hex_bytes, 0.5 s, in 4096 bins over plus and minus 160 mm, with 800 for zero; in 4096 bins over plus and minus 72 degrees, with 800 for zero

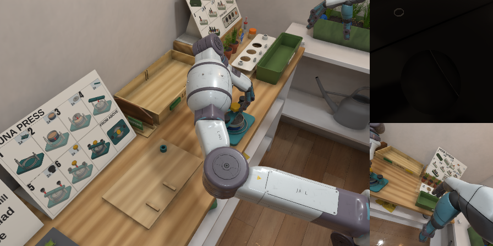R 554 532 1054, 0 100 0, -76 0 66, 119, tips 21 -14 152, 30 130 154, 6 130 155. L 194 735 846, 2 100 1, -99 1 17, 28, tips 24 -34 153, 35 -82 154, 8 -83 154. Camera 1756, 0 70 71, 100 0 0

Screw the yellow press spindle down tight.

7FB7FD8008008008000008008008008008008008008008007F67FE7888037FD71EBC085B92885081E7618287F2758835
